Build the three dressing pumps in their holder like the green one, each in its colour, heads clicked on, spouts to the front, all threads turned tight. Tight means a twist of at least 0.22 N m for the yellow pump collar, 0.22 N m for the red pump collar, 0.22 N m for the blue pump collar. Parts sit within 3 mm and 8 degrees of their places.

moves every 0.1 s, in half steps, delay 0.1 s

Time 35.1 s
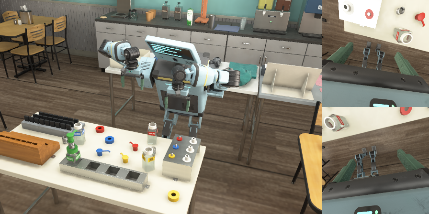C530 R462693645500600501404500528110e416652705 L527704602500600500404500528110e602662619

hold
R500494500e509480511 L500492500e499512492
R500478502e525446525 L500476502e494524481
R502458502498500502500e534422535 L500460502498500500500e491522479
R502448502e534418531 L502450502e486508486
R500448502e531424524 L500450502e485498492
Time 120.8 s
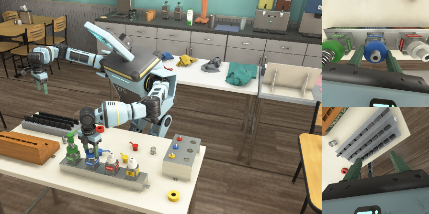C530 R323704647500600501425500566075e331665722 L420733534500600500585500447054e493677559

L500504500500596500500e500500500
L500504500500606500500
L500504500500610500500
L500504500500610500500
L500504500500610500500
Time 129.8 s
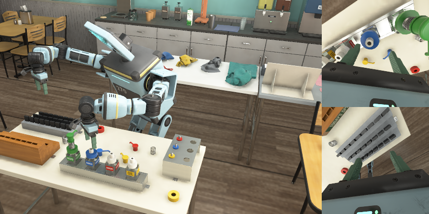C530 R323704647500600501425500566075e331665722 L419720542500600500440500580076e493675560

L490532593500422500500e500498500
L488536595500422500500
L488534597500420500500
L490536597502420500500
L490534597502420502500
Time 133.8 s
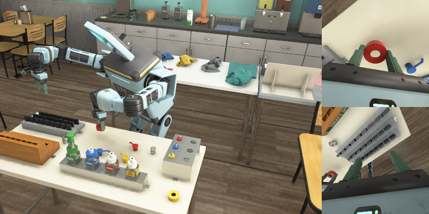C530 R323705647500600501425500566075e331665722 L416748615499600500557501418055e473679565

L532460409500426500500
L532462407500426498500
L532462407500428498500e574478491
L532460407498426500500
L532460409498426500500
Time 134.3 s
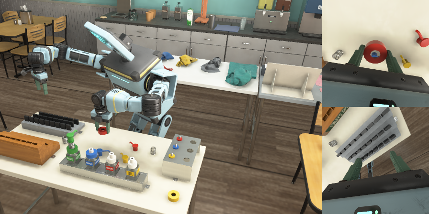C530 R323704647500600500425500566075e331665722 L424737589500600501597501475055e496674560

L530462409500428500500
L530462407500428500500
L532462409500426498500
L532460409500426498500
L532460409498428500500e528486506
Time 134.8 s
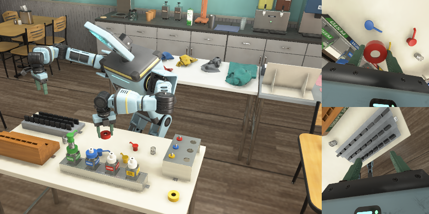C530 R323704647500600500425500566075e331665722 L433726564500600501590500544055e511671560

L532462407498426500500e521480507
L532462407500426500500e515484506
L532464409500428500500
L527478417498434500500
L524500426498442498500
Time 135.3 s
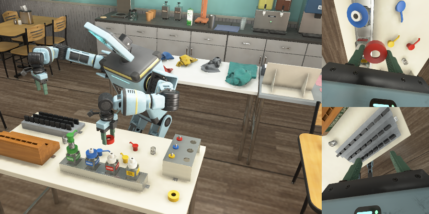C530 R323705647500600501425500566075e331665722 L443714536499600501533500594055e516668561

L519534448498458498500
L510554467498474500500
L504552484500488500500
L501538496
L500524500
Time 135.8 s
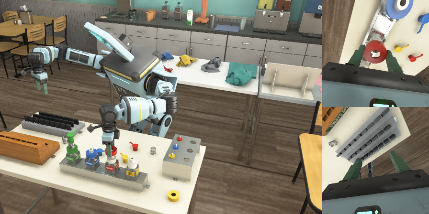C530 R323704647500600501425500566075e331665722 L446723526500600500505500600055e515671560

L500514502
hold
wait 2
L500500500
L502504502
L502510502
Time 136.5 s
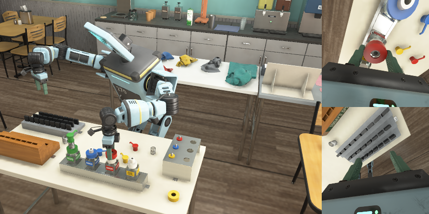C530 R323704647500600501425500566075e331665722 L446727526500600500505500600055e515673560

L500516500
L500518500
L500518500
L500514500
L500512500
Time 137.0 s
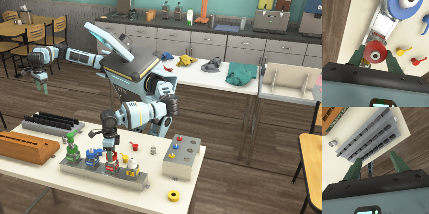C530 R323704647500600501425500566075e331665722 L446731526500600500505500600055e516675560

hold
hold
hold
L500504500500516500500
L500504500500538500500
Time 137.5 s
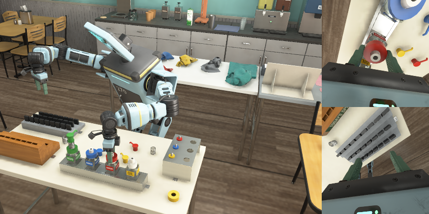C530 R323704647500600501425500566075e331665722 L446732526500600500507500600055e516675560

L500504500500568500500e500500500
L500504500500594500500
L500504500500604500500
L502504500502606500500
L502504500502606500500e502502500
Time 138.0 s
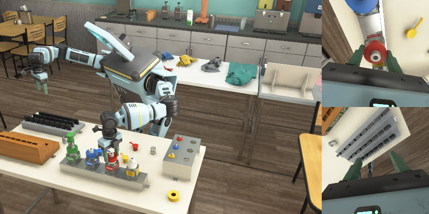C530 R323705647500600501425500566075e331665722 L446732526500600500574500568055e516676560

L502504500500606500500
L500504500500606500500
L500504500500606500500
L500504500500606500500
L500504500500606500500e500496500
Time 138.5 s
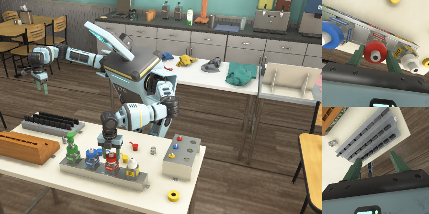C530 R323705647500600501425500566075e331665722 L446732526500600500593500464055e516677559

L500502500502606500500
L500502500500606498500
L500502500500606500500
L500502500502606500500
L500502500500606500500
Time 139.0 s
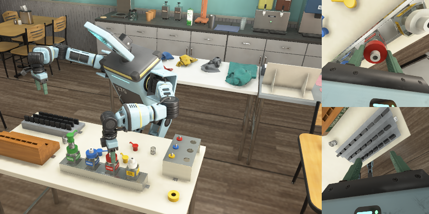C530 R323704647500600500425500566075e331665722 L446732526500600500519500402055e516678559

L500502500500606500500e500500500
L500502500502606500500
L500502500500606500500
L500502502500606500500
L500502502502606500500
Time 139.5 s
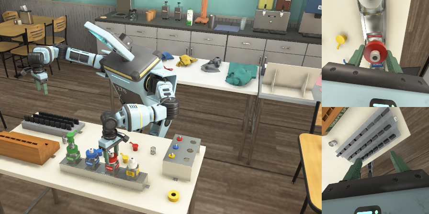C530 R323704647500600501425500566075e331665722 L446732526500600499435499424055e516678559

L500502502502606500500e500498500
L500502502500606500500
L500500502500606498500
L500500500502606498500
L500500500502606500500
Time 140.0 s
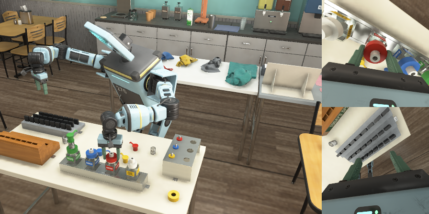C530 R323704647500600501425500566075e331665722 L446732526500600500403500524055e516679559

L500500500500606500500e500498500
L500500500500594500500
L500500500500576500512
L500500500500544500500
hold
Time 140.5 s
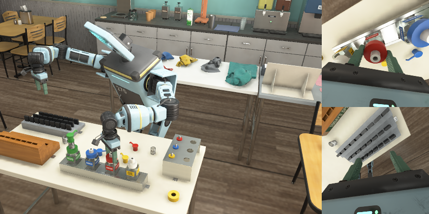C530 R323704647500600501425500566075e331665722 L446733526500600500445500583063e516680559

hold
L500500500500494500500
L500500500500470500500
L500500500500440500500
L500500500500414500500e498494500
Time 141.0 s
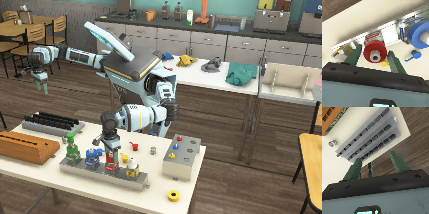C530 R323704647500600501425500566075e331665722 L446733526500600500434500575067e516680559

L500500500500402500500
L500500500500398500500
L500500500500394500500
L500500500500394500500e498496500
L500500500500396500500
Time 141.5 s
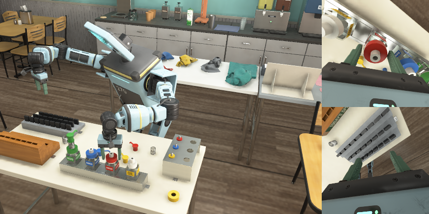C530 R323704647500600501425500566075e331665722 L446733526500600500402500480067e516679559

L500500500500394500500
L500502500500394500500
L500500500498396500500e498492500
L500500500498396500500
L500498500500396500500
